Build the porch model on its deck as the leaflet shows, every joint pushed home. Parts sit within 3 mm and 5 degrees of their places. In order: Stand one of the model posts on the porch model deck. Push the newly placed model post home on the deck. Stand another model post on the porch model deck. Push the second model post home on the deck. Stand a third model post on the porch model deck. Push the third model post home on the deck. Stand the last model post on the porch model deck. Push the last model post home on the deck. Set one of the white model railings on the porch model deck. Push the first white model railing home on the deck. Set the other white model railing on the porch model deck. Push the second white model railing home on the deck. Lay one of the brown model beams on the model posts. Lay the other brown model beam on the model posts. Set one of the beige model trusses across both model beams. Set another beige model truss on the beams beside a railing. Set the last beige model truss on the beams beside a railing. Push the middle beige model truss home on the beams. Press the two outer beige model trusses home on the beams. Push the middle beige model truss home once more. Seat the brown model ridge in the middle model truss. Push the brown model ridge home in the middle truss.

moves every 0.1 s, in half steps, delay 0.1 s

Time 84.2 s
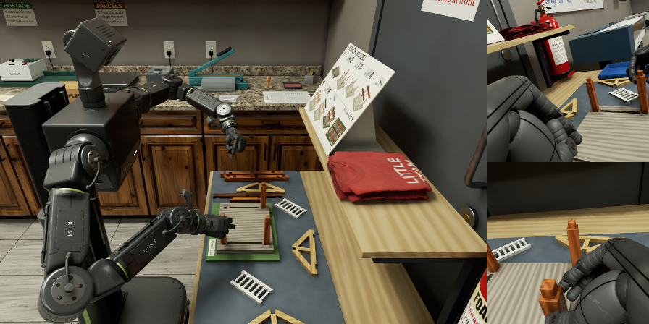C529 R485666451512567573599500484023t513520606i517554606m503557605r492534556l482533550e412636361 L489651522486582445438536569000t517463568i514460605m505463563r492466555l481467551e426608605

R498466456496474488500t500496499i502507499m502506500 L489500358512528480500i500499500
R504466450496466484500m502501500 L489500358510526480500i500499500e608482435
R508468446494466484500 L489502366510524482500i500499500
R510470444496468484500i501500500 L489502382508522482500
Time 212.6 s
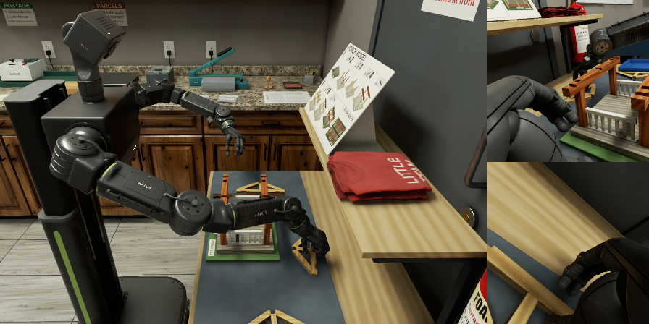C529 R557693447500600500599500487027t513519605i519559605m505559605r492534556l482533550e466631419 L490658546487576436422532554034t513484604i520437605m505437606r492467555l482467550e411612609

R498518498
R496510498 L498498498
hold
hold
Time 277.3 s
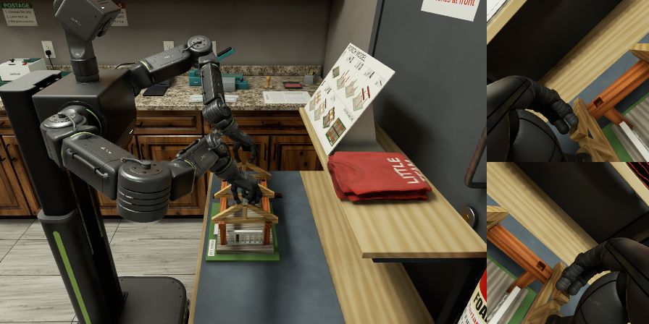C529 R502644450500600500600500501026t512520604i520556605m505561605r492534551l482533547e455586378 L502644510500600500400500499027t513481605i520441605m505440605r492466556l482467550e460565575

Rt501504500i500501500m500498500 L500510496
R502508496t501503500l501500500 L500508496i500500501
R500506498t501502500m500499500r500500501l500499501 L500506498m500504500
Rr500499502l500499502
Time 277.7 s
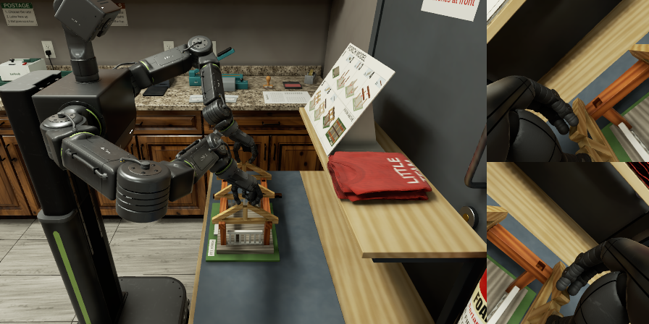C529 R503644449500600500600500501027t511519604i520557605m505561605r492535549l482534545e455586378 L502644510500600500400500499028t512481605i520441605m505441605r492466556l482467550e460565574

Lt500496500
hold
Rt501504499
Rm500498500
Ri500499500 Lt500495499m500502500
R500502500t502507499i500498500m500497500r499501499l500500499 L498502500t500499499i500496500m500499500
R498494504e504486502 L498490500m500498500
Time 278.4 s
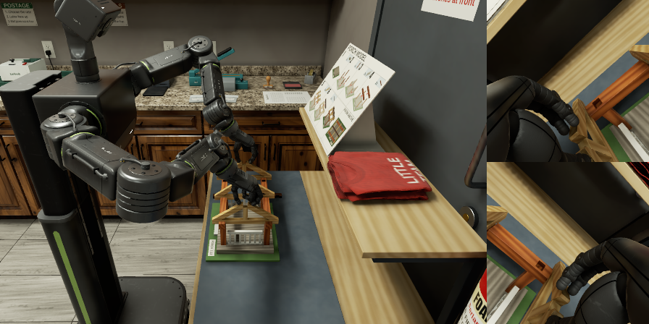C529 R503644449500600500600500501027t511520604i520556605m505561605r492534551l482533547e455586378 L502644509500600500400500499027t512481605i520440606m505441605r492466556l482467550e460565574

R498484522r500501498l500501498 L498470504498500500500t500500499i500497500m500497500
R496474552t501507499m500496499 L496438510496504500500t501501499m500497500
R494470584500498500500t500496501i500504500m500501500r500499505l501499504e552436572 L490416518492508498500t500503500
R490474606m500502501e562412604 L488412528486514498500
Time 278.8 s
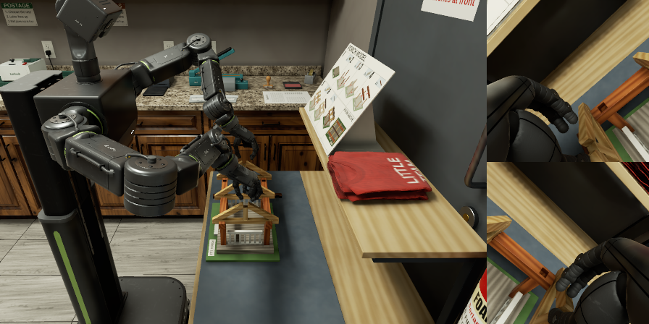C529 R503641456499600500600501501019t513525603i520556605m505557604r492535550l482534546e460582384 L502636511500600498400500501031t513482604i520437606m505438605r492466556l482467550e456561578

R489482614e557402618 L486426536478520496500t500502501
R489492612e547424626 L484446546472524496500
R492502596e533444612 L482468550470528496500e412544594
R494510568e522466584 L482488554468530496500e408566590
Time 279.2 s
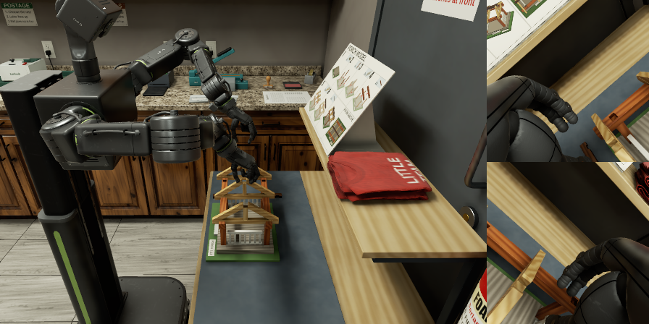C529 R501640475500600500600501502028t512519604i520559605m505560605r491534555l482533550e468567404 L500625517501599484401503514033t512484605i520437606m505438605r492466556l482467550e442562592

R496510540e512484552 L480504556468532496500e406580582
Re506496526 L478518560468532494500e406578568
R498502504 L478528560468532494500e412568552
L478540562468532494500e422564538
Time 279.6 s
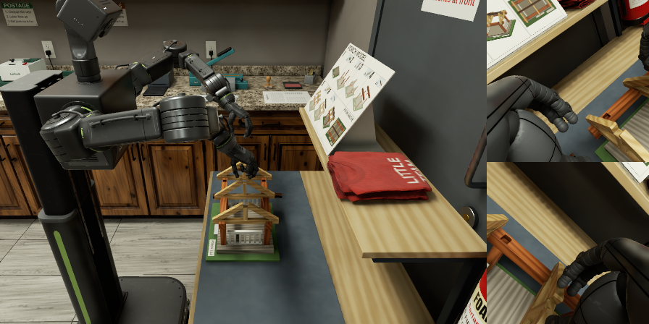C529 R501641480500600500600500502028t512519604i520559605m505560605r491534555l482533550e470565411 L496627527498594465406510531033t512484605i520437606m505438605r492466556l482467550e426575605

L480546562468530494500
R498500498 L482552560468530494500
L484556558468530494500
L484560552468530494500
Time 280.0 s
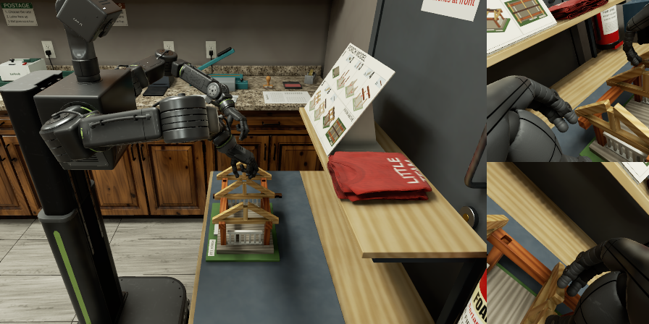C529 R501641480500600500600500502028t512519604i520559605m505560605r491534555l482533550e470565411 L493636537493586449413519545033t512484605i520437606m505438605r492466556l482467550e416584609

L486560548470526492500
L488560540474524492500
L490556532480518494500
L490546520
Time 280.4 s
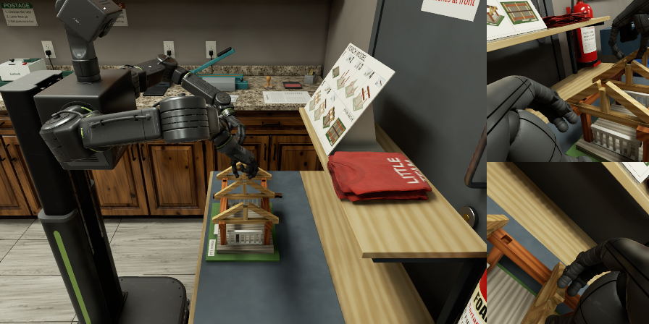C529 R501641480500600500600500502028t512519604i520559605m505560605r491534555l482533550e470565411 L491645544488578438420529553033t512484605i520437606m505438605r492466556l482467550e416588609

L492534512
hold
hold
hold
